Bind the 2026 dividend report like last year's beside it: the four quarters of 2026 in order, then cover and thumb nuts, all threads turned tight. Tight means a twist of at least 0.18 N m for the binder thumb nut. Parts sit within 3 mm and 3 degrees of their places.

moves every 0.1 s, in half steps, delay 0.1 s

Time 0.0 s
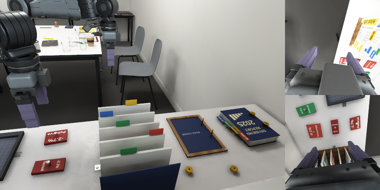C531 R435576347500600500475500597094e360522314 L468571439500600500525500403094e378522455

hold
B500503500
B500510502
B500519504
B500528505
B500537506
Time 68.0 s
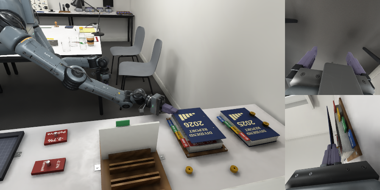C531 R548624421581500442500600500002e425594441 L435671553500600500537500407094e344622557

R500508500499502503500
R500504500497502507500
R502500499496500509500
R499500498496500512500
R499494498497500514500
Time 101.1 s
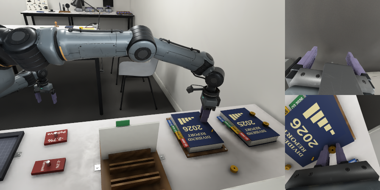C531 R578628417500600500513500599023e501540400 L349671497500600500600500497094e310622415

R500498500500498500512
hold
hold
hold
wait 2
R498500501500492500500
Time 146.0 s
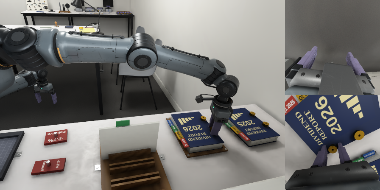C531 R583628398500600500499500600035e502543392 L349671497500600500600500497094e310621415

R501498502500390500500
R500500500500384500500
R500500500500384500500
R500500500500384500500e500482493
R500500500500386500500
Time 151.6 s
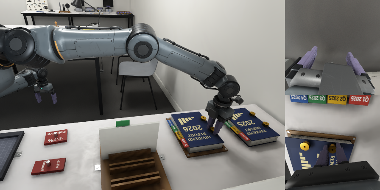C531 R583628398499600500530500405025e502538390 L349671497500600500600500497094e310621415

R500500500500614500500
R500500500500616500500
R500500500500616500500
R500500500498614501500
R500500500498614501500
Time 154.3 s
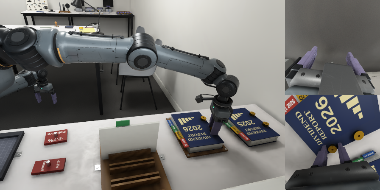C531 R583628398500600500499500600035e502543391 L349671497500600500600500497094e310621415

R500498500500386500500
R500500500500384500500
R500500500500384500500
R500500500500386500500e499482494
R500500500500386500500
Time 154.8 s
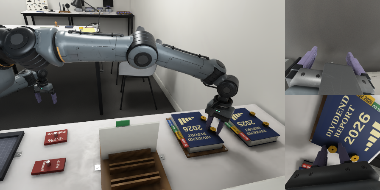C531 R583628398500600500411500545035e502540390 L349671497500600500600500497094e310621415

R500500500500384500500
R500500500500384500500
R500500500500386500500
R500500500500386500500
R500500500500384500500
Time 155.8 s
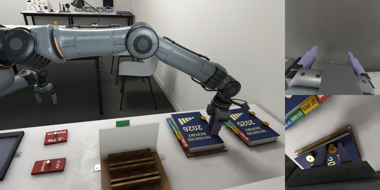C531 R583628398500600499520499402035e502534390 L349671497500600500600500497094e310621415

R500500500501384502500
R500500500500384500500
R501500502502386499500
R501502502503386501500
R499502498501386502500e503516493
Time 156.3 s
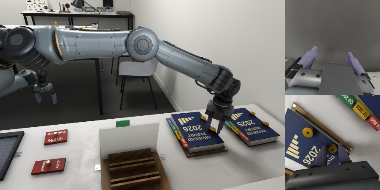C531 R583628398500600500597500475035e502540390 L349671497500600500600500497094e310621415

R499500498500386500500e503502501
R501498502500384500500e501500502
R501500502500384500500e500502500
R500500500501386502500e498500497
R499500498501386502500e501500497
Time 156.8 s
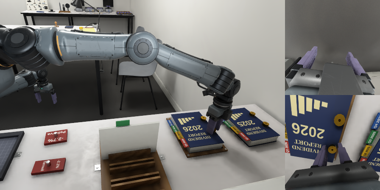C531 R583628398500600500565500576035e502540390 L349671497500600500600500497094e310621415

R500500500500384500500
R500500500500384500500
R500500500500404500500
R500500500500450500500
R500500500500486500500
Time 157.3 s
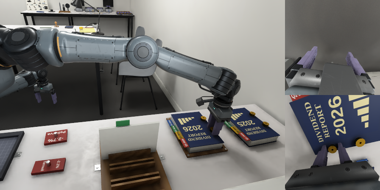C531 R583628398500600500473500596035e503543388 L349671497500600500600500497094e310622415

hold
hold
R500500500500500500465
hold
hold
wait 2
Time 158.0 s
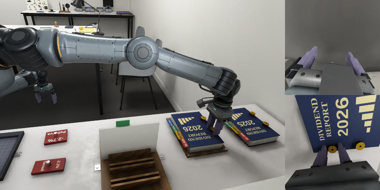C531 R583628398500600500470500596024e503543388 L349671497500600500600500497094e310622415

hold
R500500500500520500500
R500500500500564500500
R500500500500600500500
R500500500500614500500
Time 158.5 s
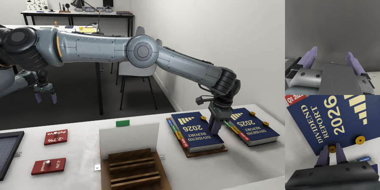C531 R583628398500600500514500599023e503541389 L349671497500600500600500497094e310622415

R500500500500616500500
R500500500500616500500
R500500500500614500500
R500500500500614500500
R500500500500616500500
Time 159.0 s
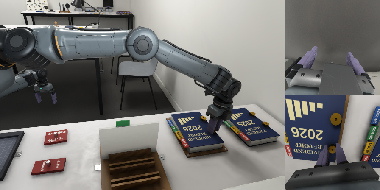C531 R583628398499600500595500530023e502535390 L349671497500600500600500497094e310622415

R500500500500616500500
R500500500500614500500
R500500500498614501500
R500500500498614501500
R500500500500614500500
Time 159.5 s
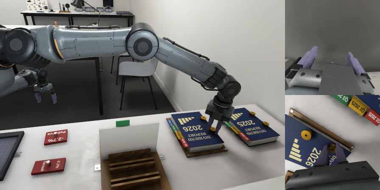C531 R583628398499600500569500428023e502535389 L349671497500600500600500497094e310622415

R500500500500616500500
R500500500500616500500
R500500500500614500500
R500500500498614501500
R500500500498614501500
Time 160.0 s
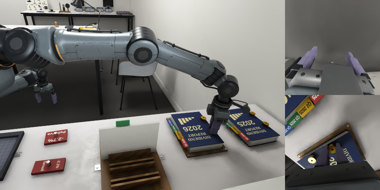C531 R583628398499600500465500406023e502539390 L349671497500600500600500497094e310622415

R500500500498614501500
R500500500498616501500
R500500500498616501500
R500498500498614501500
R500498500498616501500
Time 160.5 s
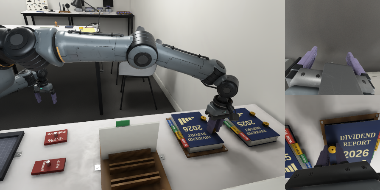C531 R583628398500600500401500490023e502542391 L349671497500600500600500497094e310622415

R500498500498616501500
R500498500498616501500
R500498500500614500500e501494497
R500498500500614500500
R500498500498616501500
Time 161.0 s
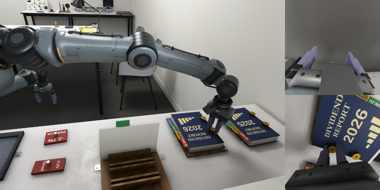C531 R583628398500600500447500585023e502542391 L349671497500600500600500497094e310621415

R500498500498616501500
R500498500500598500500
R500498500500552500500
hold
R500498500500502500500
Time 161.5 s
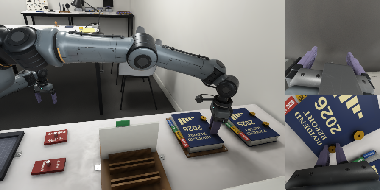C531 R583628398500600500512500599023e502543392 L349671497500600500600500497094e310621415

hold
hold
R500498500500498500512
hold
hold
hold
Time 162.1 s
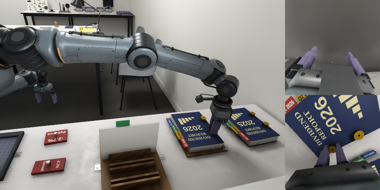C531 R583628398500600500512500599031e502543392 L349671497500600500600500497094e310621415

hold
hold
R500500500500482500500
R500500500500438500500
R500500500500404500500
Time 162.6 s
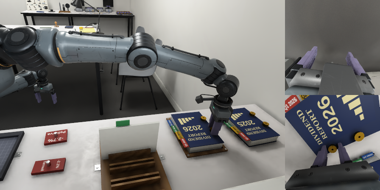C531 R583628398500600500490500599035e502543391 L349671497500600500600500497094e310621415

R500500500500390500500
R500500500500388500500
R500500500500390500500
R500502500500388500500
R500502500500388500500e499482494
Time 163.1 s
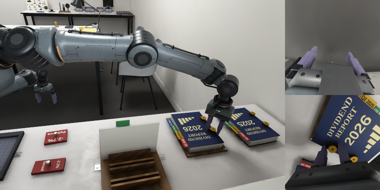C531 R583628398500600500408500539035e502541391 L349671497500600500600500497094e310621415

R500500500500388500500
R500498500500388500500
R500498500500388500500
R500500500500390500500
R500500500502390499500
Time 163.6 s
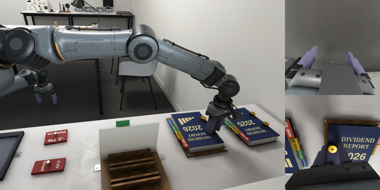C531 R583628398499600499422499437035e502536390 L349671497500600500600500497094e310622415

R500500500502390499500
R500502500500390500500
R502500499500390500500
R500500500500388500500
R501500502500388500500
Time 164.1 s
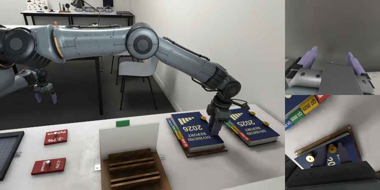C531 R583628398500600500519500402035e502534390 L349671497500600500600500497094e310622415

R500500500501390502500
R500500500501390502500
R500500500502390499500
R500500500502390499500
R500500500501390502500
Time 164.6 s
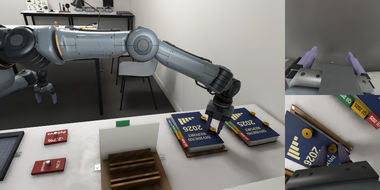C531 R583628398500600500595500470035e502538390 L349671497500600500600500497094e310621415

R500500500501388502500e503514493
R500500500500388500500e498498501
R501500502500390500500e499496503
R501500502500390500500e500502500
R500500500500388500500e500502500
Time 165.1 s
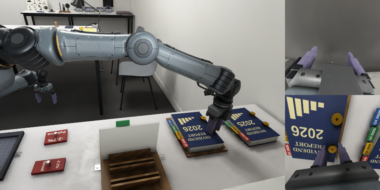C531 R583628398500600500572500570035e502540390 L349671497500600500600500497094e310621415

R499500498500388500500e500500500
R500500500501388502500e501502497
R500500500501388502500
R500500500500390500500
R499500498500406500500
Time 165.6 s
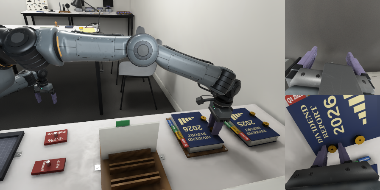C531 R583628398500600500472500596035e503542389 L349671497500600500600500497094e310622415

R500500500500450500500
R500500500500486500500
hold
hold
R500502500500502500465
hold
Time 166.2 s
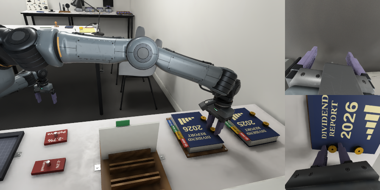C531 R583628398500600500451500587035e503544388 L349671497500600500600500497094e310622415

hold
hold
hold
hold
R500498500500518500500
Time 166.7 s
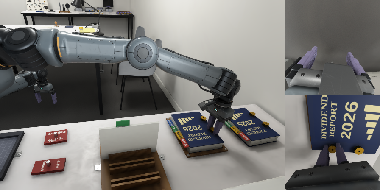C531 R583628398500600500452500588024e503543388 L349671497500600500600500497094e310622415

R500500500500564500500
R500500500500600500500
R500498500500614500500
R500498500500616500500
R500498500500614500500
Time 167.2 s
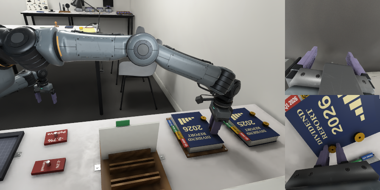C531 R583628398500600500527500596024e502539390 L349671497500600500600500497094e310622415

R500498500500614500500
R500498500500616500500
R500498500500616500500
R500498500500614500500
R501498502500614500500
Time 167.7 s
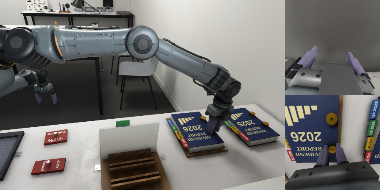C531 R583628398500600500598500518024e502534390 L349671497500600500600500497094e310622415

R501498502498614501500
R500498500500614500500
R500498500500616500500
R501498502500616500500
R500498500500614500500
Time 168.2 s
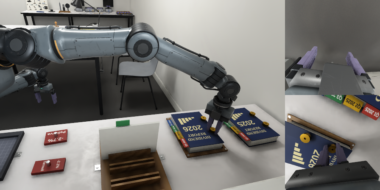C531 R583628398500600500560500420024e502536389 L349671497500600500600500497094e310622415

R500498500500614500500
R500498500500614500500
R500498500500614500500
R500498500500614500500
R500498500498616501500
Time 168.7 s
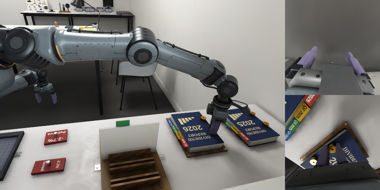C531 R583628398500600500455500411024e502540390 L349671497500600500600500497094e310622415

R500498500498614501500
R500498500500614500500
R500498500500616500500
R500498500500616500500
R500498500500614500500
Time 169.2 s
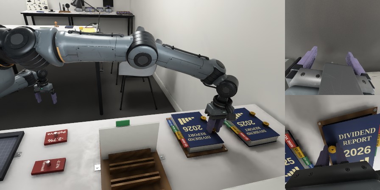C531 R583628398500600500400500501024e502542391 L349671497500600500600500497094e310622415

R500498500500606500500
R500498500500582500500e503494498
R500498500500562500500
R500498500500556500500
R500498500500556500500
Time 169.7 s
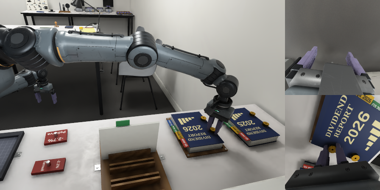C531 R583628398500600500432500573024e502542391 L349671497500600500600500497094e310621415

R500498500500558500500
R500498500500558500500
R500498500500556500500
R500498500500546500500
R501498502500526500500
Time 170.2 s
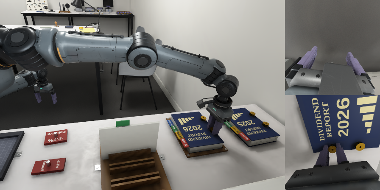C531 R583628398500600500477500597025e502543392 L349671497500600500600500497094e310621415

hold
hold
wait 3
R503498501
hold
hold
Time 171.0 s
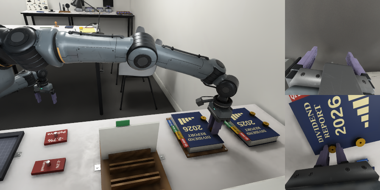C531 R583628398500600500485500599024e502543392 L349671497500600500600500497094e310621415

hold
R503498501500518500500
R503498501500538500500
R501498502500544500500
R500498500500544500500
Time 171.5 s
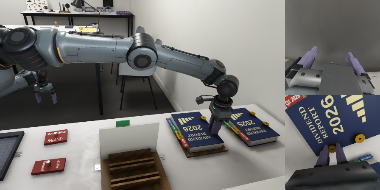C531 R584628398500600500506500600023e502544392 L349671497500600500600500497094e310621415

R500498500500530500500
hold
hold
R501498502500524500500
R501498502500542500500
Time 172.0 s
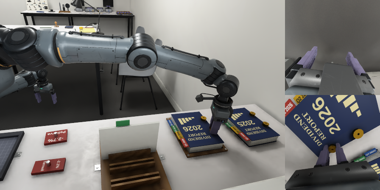C531 R584628398500600500523501597024e502544392 L349671497500600500600500497094e310621415

R498498501500542500500
R498498501502534499500e500512504
R498498501502522499500
R500498500500510500500
hold
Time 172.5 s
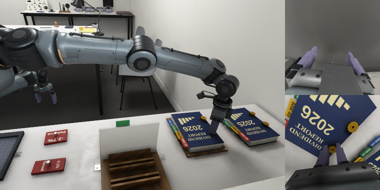C531 R583628398500600500547500588025e502546393 L349671497500600500600500497094e310621415

hold
hold
hold
R499498498
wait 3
R499498498500500500525
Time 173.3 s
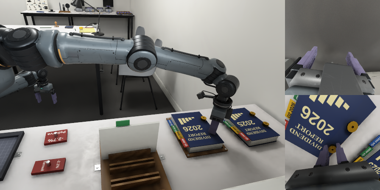C531 R583628398500600500547500588025e502546393 L349671497500600500600500497094e310621415

hold
hold
hold
hold
hold
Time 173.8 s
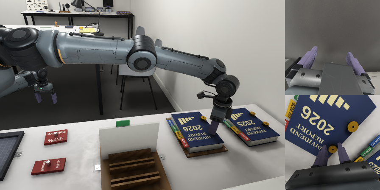C531 R583628397500600500547500588047e502545393 L349671497500600500600500497094e310621415

hold
hold
R500494500500496500500
R500474500500480500500
R498454501500464500500e498478504
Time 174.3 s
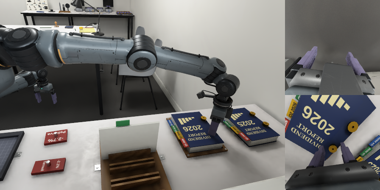C531 R583625397500600500541500591050e502545393 L349671497500600500600500497094e310621415

R491436501500450500500
R485428498500442500500
R475432494500446500500e497468499
R466442495498454501500e498466492
R470462497498470501500e500472481
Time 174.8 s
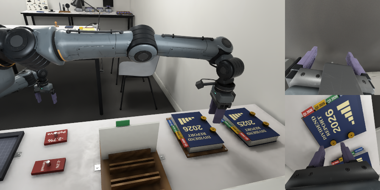C531 R578607397501600500494500600050e502536393 L349671497500600500600500497094e310622415

R480482498498486501500e501478474
R486494497499492503500e501480471
R489494497499492503500e501480474
R491490501500492500500e498480473
R492490502500492500500e499480471
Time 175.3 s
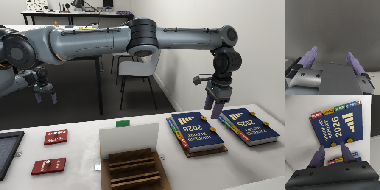C531 R575604397500600500483500599050e502530385 L349671497500600500600500497094e310622415

R490492499500494500500e498480469
R493496497
R496498498
hold
hold
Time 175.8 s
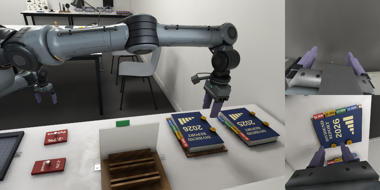C531 R573603396500600500480500598050e501528381 L349671497500600500600500497094e310622415

hold
hold
hold
R501502502
hold
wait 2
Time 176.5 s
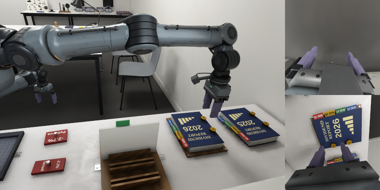C531 R573603396500600500480500598050e502528381 L349671497500600500600500497094e310622415

hold
hold
hold
hold
hold
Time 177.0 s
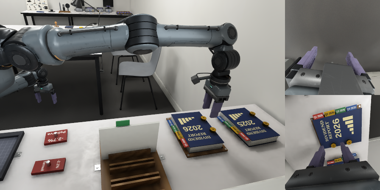C531 R573603396500600500480500598050e502528381 L349671497500600500600500497094e310622415

hold
hold
hold
hold
hold
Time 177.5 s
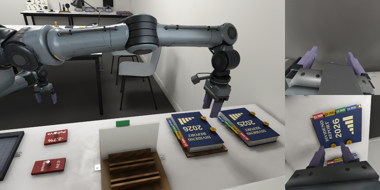C531 R573603396500600500480500598050e502528381 L349671497500600500600500497094e310622415

done
